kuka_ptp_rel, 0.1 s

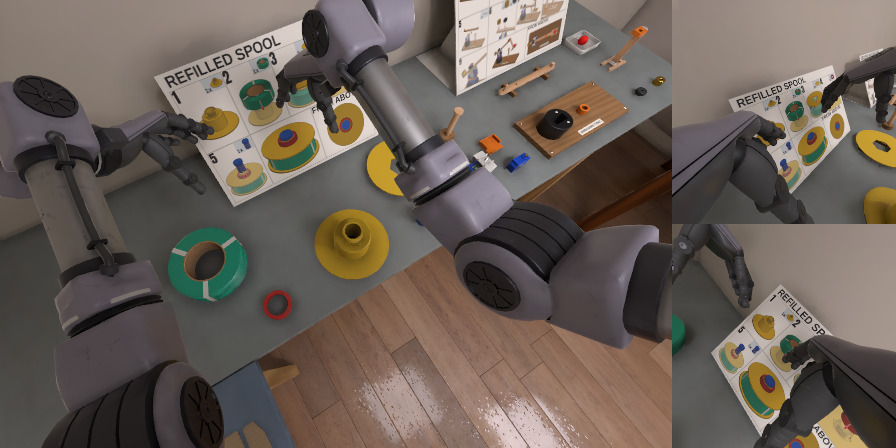R joints 36 -12 72 5 -73 -19, 660 -116 221, 0 5 -100, 91 41 2, 96, tips 15 -12 123, 26 106 124, 5 106 125, -16 106 122, -40 102 103. L joints 43 -4 60 36 -78 -10, 659 90 228, -24 -48 -85, -91 41 3, 96, tips 15 12 123, 26 -105 124, 5 -106 125, -16 -106 122, -40 -102 103. Torso joints 692. Base. Camera 276 46 646, 35 -20 -92, -51 -86 -1

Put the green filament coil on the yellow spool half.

R: PTP_REL {A1 -0.10, A2 0.39, A3 -0.37, A4 4.89, A5 0.09, A6 5.16}
